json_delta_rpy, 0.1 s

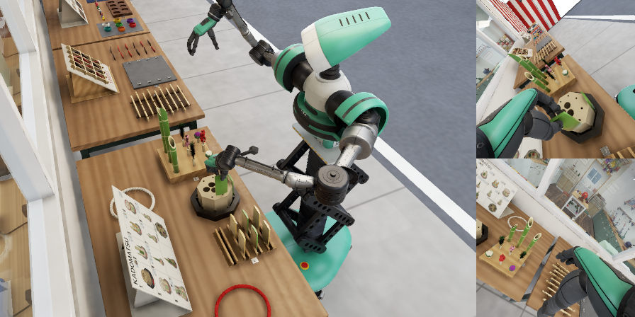R 323 -501 468, 0 0 -100, 100 0 0, 96, tips 15 -12 123, 21 106 124, 4 106 125, -13 107 122, -28 104 102. L 477 27 227, 0 -3 -100, -4 100 -3, 4, tips 15 -38 124, 25 -56 125, 6 -58 125, -10 -43 56, -22 -42 51. Base. Camera 846 971 1241, -31 -67 -67, -91 42 0

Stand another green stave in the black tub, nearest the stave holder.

{"left": {"position": {"x": 0.2, "y": -0.2, "z": -9.5}, "rotation": {"roll": 0.0, "pitch": 0.0, "yaw": -0.5}, "grip": 0.00}}
